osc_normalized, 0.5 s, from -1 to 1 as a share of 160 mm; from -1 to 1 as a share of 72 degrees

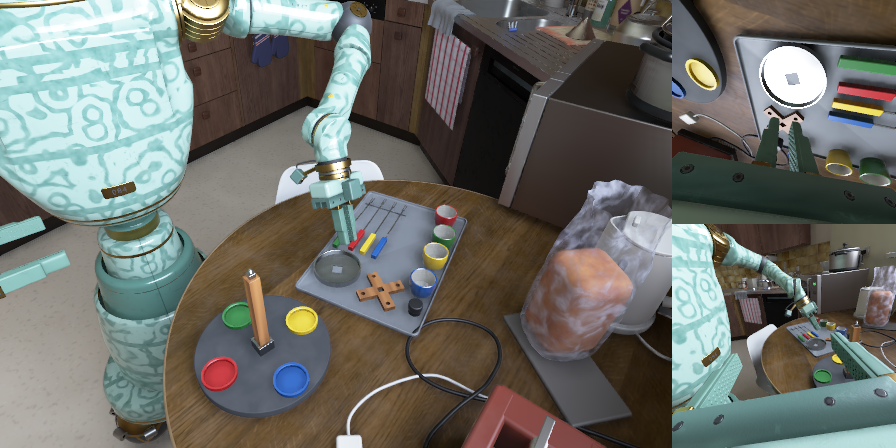R 376 -107 262, -22 97 -7, 97 22 11, 110. L 417 358 94, 47 -5 -88, -30 93 -21, 14. Base. Camera 938 8 648, -65 41 -64, 52 85 1

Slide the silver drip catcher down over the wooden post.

[0.000, 0.000, 0.000, 0.000, 0.000, 0.000, -1.00, -0.067, 0.154, -0.134, 0.171, -0.141, -0.165, 0.75, 0.000, 0.000, 0.000]
